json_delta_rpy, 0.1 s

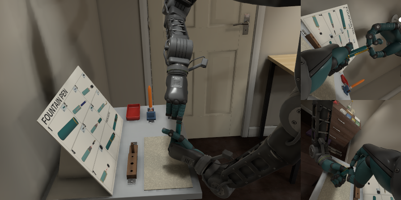R 226 -9 160, 7 4 -100, 18 98 5, 1, tips 16 35 106, 19 57 109, 7 43 69, -10 41 61. L 229 -63 100, 10 -95 31, -98 -14 -11, 0, tips 54 -100 78, 23 -46 56, 5 -44 52, -12 -42 47. Base. Camera 309 643 559, 0 -90 -44, -100 3 -6

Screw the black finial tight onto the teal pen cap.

{"right": {"position": {"x": -0.3, "y": -0.3, "z": 0.4}, "rotation": {"roll": 0.4, "pitch": 0.3, "yaw": -5.4}, "grip": 0.00, "thumb": {"thumb_x": 0.8, "thumb_y": 2.8, "thumb_z": -3.3}, "index": {"index_x": 1.1, "index_y": -2.0, "index_z": -2.4}, "middle": {"middle_x": 0.0, "middle_y": 0.0, "middle_z": -1.0}, "ring": {"ring_x": 0.0, "ring_y": 0.5, "ring_z": -1.0}}}
